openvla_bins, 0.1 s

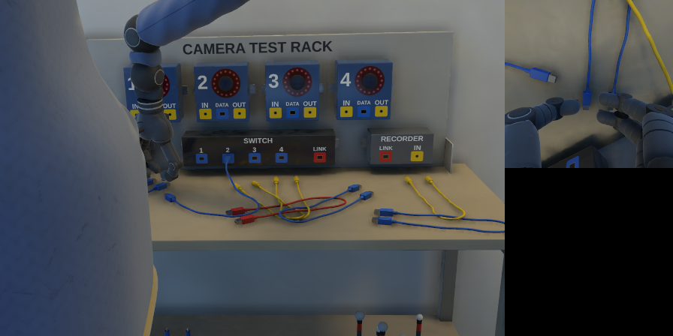R -236 21 1478, 3 89 45, -79 -26 56, 26, tips 0 -25 158, 15 23 160, -15 24 160. Camera 1294, -3 -95 -30

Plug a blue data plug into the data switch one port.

128 129 128 128 130 129 43 128 128 128 128 128 128 128 128 128
